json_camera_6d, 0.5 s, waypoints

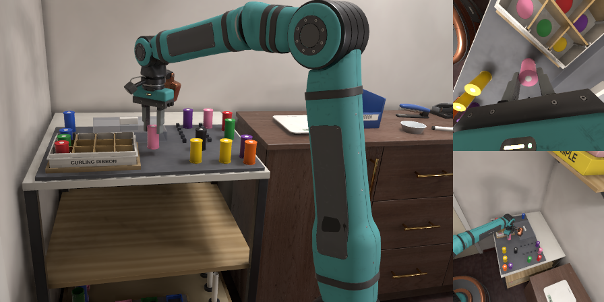R -216 -67 1238, -6 93 36, -91 -20 36, 34. Camera 481, 6 -93 -35
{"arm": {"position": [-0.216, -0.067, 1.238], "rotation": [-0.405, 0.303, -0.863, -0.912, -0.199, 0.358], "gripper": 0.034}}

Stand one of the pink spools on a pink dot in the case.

{"arm": {"position": [-0.306, -0.120, 1.209], "rotation": [-0.468, 0.292, -0.834, -0.882, -0.217, 0.419], "gripper": 0.028}}
